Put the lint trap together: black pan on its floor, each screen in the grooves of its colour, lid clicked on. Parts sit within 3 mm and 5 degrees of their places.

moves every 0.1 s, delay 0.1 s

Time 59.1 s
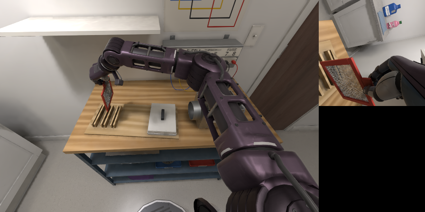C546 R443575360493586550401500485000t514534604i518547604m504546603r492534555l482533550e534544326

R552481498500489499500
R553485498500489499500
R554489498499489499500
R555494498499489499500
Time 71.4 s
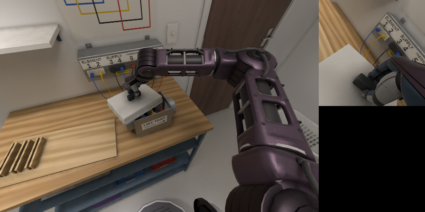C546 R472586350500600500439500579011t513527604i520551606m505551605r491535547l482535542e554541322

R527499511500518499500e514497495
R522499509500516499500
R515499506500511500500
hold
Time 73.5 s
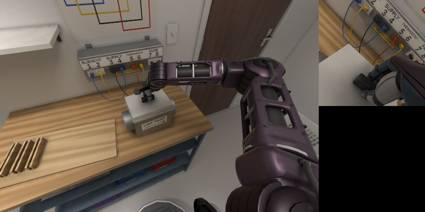C546 R483596355500600501458499591011t513527604i520551606m505551605r491535547l482535542e559546320

R499509498
R499512498
R499514499
R499515499
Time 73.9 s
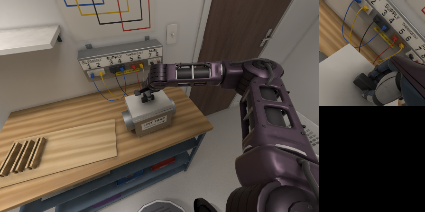C546 R482597355499600502458498591011t513527604i520551605m505551605r491535547l482535542e559547321

R499515499
R499514499
R499510499
R499506499
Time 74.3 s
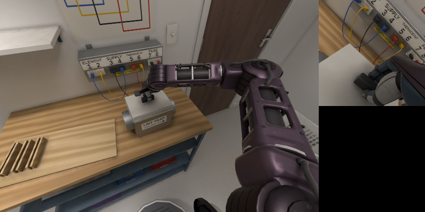C546 R482597356499600502458498591011t512528604i520551605m505551605r491535547l482535542e559547322

R499501499
R499498499e499496500
R499497499e499495500
R499495499
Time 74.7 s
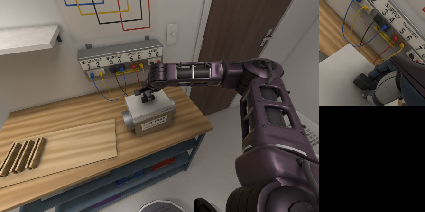C546 R483596355500600501458500591011t513527604i520551605m505551605r491535547l482535542e559546320

R499495499
R499494499
R499494498t501518493i499491497r500501500
hold
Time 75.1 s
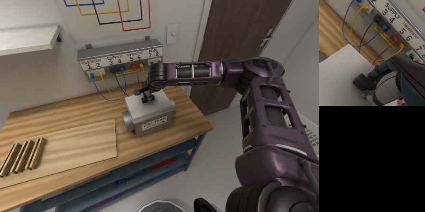C546 R483596354500600500458500591011t513527605i520551606m505551605r491536547l482535542e559546320

hold
Rt501510497i499495498m500496498
R499494498t500499500i499500500m500499500r500499500
R499494498t500498500i500502500m500502500
R499493498t500496500i500504500m500504500
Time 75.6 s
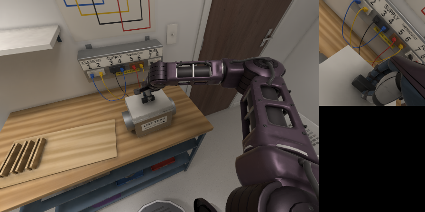C546 R482595354500600501458499591014t513525605i520551606m506551606r491535547l482535542e559546320

R500487499t500490499i500511499m500510499r500500501l500500501
R500478499t500480500i499520500m500520500r500499505l500498504
R503471497t500472500i500530500m500527501r500499504l500499503
R509468495502500500500t500476499i500525499m500528500l501498505e511480492
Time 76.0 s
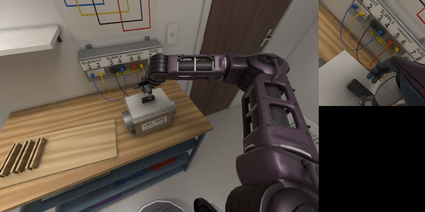C546 R483587354500600501458499591053t513506605i520573607m506571606r492534551l482534545e560542320

R522471491506500502500t500483498r500499503e526480484
R535476487509500504500i500506498l501499503e542491476
R543482485510500505500e551503470
R545486485511500505500r500500502l500500501
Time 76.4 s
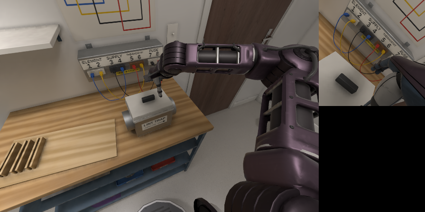C546 R493576351496599510458489590081t513490603i520588604m506589605r492533553l482532549e570536314

R537489486510500504500
R527492489507500503500l500500501
R514496494
R504498498501500500500
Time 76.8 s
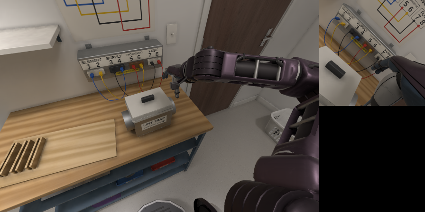C546 R508572347490597523459475588081t513489603i520589604m506590605r492533555l482532550e587541300

hold
hold
hold
hold
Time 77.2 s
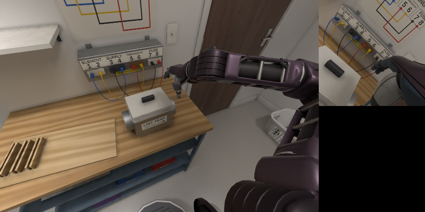C546 R508572347490597523459475588081t513489603i520589604m506590605r492533555l482532550e588541300

hold
hold
hold
hold
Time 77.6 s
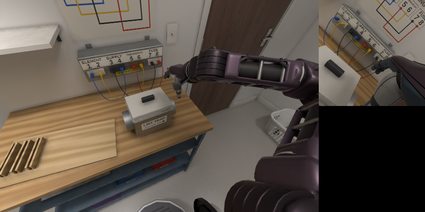C546 R508572347490597523459475588081t513489603i520589604m506590605r492533555l482532550e588541300

hold
